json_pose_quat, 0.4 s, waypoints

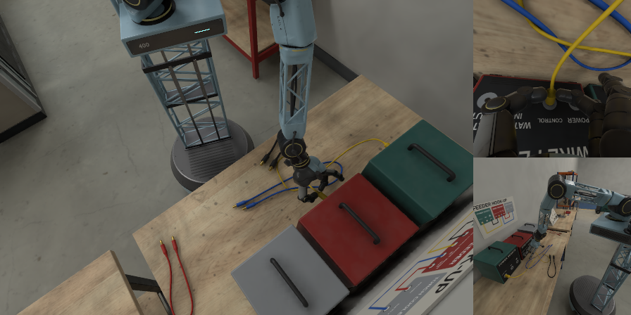R 703 422 935, 39 32 -86, -54 84 7, 13, tips 0 -20 159, 30 94 176, 0 16 161, -30 94 176. Base. Camera 1019 142 1952, -47 1 -88, 22 97 -11
{"arm": {"position": [0.703, 0.422, 0.935], "rotation": [0.240, -0.264, 0.928, 0.104], "gripper": 0.013, "thumb": [0.000, -0.020, 0.159], "index": [0.030, 0.094, 0.176], "middle": [0.000, 0.016, 0.161], "ring": [-0.030, 0.094, 0.176]}, "base": [0.000, 0.000, 0.000]}

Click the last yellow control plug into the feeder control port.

{"arm": {"position": [0.708, 0.427, 0.936], "rotation": [0.240, -0.258, 0.930, 0.102], "gripper": 0.000, "thumb": [0.000, -0.010, 0.153], "index": [0.030, 0.094, 0.177], "middle": [0.000, -0.001, 0.151], "ring": [-0.030, 0.095, 0.176]}}
